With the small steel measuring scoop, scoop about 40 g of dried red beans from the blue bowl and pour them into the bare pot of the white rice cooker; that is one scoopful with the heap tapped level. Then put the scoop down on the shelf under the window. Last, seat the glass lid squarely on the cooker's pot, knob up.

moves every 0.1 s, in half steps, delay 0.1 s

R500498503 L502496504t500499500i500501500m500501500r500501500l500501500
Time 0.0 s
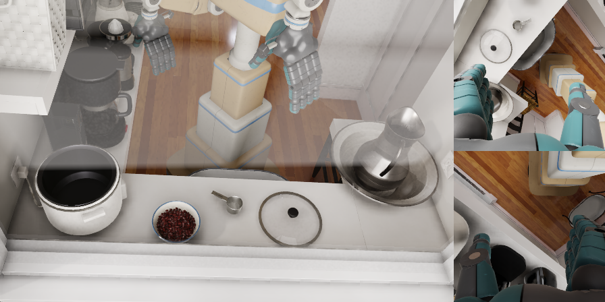C549 R451779608501600500569500428156t500404681i543593684m514593684r486593684l457593684e511740657 L554686476500600499431500572156t500597680i543407683m514407683r486407683l457407683e621591516

Lt500494500i500506500m500506500r500506500l500506500
Lt500488500i500512500m500512500r500512500l500512500
Lt500488500i500512500m500512500r500512500l500512500
Lt500490500i500511500m500511500r500511500l500511500
Lt500490499i500511500m500511500r500511500l500511500
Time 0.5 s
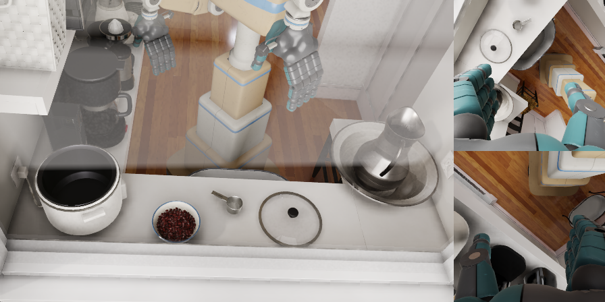C549 R451780608501600501569500428156t500404681i543593684m514593684r486593684l457593684e511740657 L554686475500600499431500572141t500585681i543419684m514419684r486419684l457419684e621591516

Lt500490500i500511500m500511500r500511500l500511500
Lt500490500i500511500m500511500r500511500l500511500
Lt500490500i500511500m500511500r500511500l500511500
Lt500490500i500511500m500511500r500511500l500511500
Lt500490500i500511500m500511500r500511500l500511500
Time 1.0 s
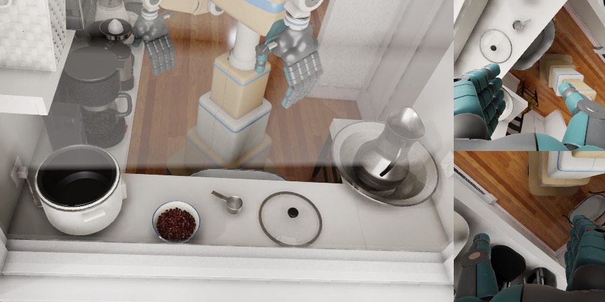C549 R451779608501600501569500428156t500404681i543593684m514593684r486593684l457593684e511740657 L554686475500600499431500572111t500572681i543436684m514436684r486436684l457436684e621591516

Lt500490500i500511500m500511500r500511500l500511500
Lt500490500i500511500m500511500r500511500l500511500
Lt500490500i500511500m500511500r500511500l500511500
Lt500490500i500512500m500512500r500512500l500512500
Lt500490500i500512500m500512500r500512500l500512500
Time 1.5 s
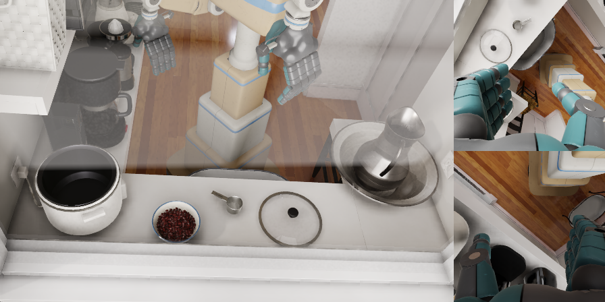C549 R451779608501600501569500428156t500404681i543593684m514593684r486593684l457593684e511740657 L554686475500600499431500572082t500559681i543452684m514452684r486452684l457452684e621591516

Lt500489500i500512500m500512500r500512500l500512500
Lt500489499i500513499m500513499r500513499l500513499
Lt500489499i500513499m500513499r500513499l500513499
Lt500488500i500506500m500506500r500506500l500506500
Lt500488500i500505500m500505500r500505500l500505500
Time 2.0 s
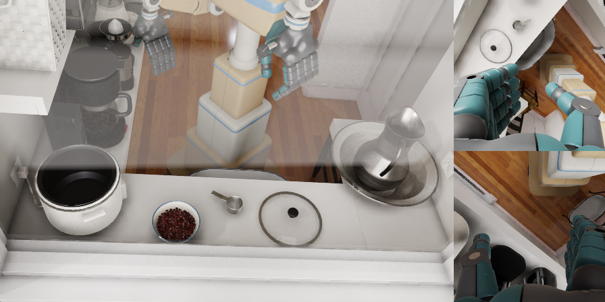C549 R451779608501600501569500428156t500404681i543593684m514593684r486593684l457593684e511740657 L554686475500600499431500572049t500546680i543471683m514471683r486471683l457471683e621591516

Lt500488500
Lt500496500i500501500m500501500r500501500l500501500
Lt500493498i500504499m500504499r500504499l500504499
Lt500497500i500501500m500501500r500501500l500501500
Lt500495500
Lt500496500i500499500m500499500r500499500l500499500
Lt500495499i500502500m500502500r500502500l500502500
Lt500488496i500505499m500505499r500505499l500505499
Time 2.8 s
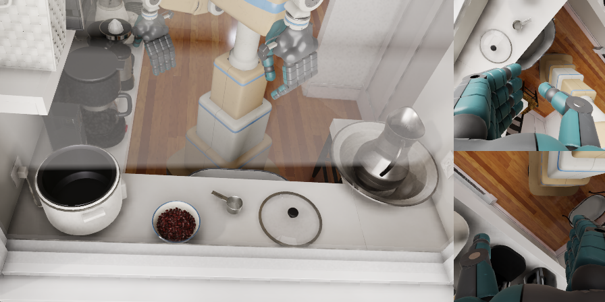C549 R451779608501600501569500428156t500404681i543593684m514593684r486593684l457593684e511740657 L554686475500600499431500572032t500532680i543475683m514475683r486475683l457475683e621591516

Lt500498500i500501500m500501500r500501500l500501500
Lt500501501i500497500m500497500r500497500l500497500
hold
hold
hold
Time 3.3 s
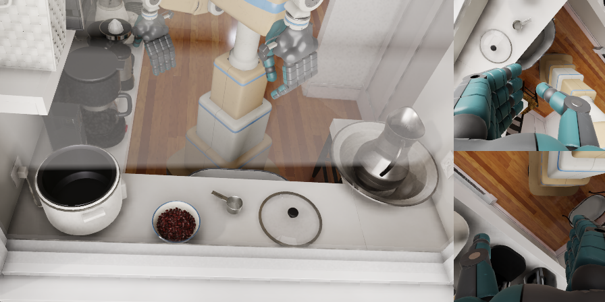C549 R451779608501600501569500428156t500404681i543593684m514593684r486593684l457593684e511740657 L554686475500600499431500572029t500528680i543474683m514474683r486474683l457474683e621591516

hold
L503496507
L503494510
hold
L503494507
hold
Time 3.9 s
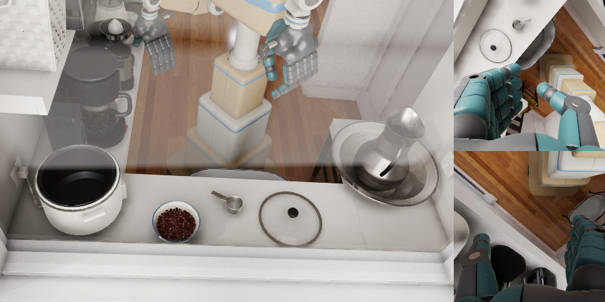C549 R451779608501600501569500428156t500404681i543593684m514593684r486593684l457593684e511740657 L554686476500600499431500572030t500529680i543473683m514473683r486473683l457473683e622592516

hold
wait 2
L498500506500498503500
L488506511503492510500
L477514515508488516500
L467518516511484522500
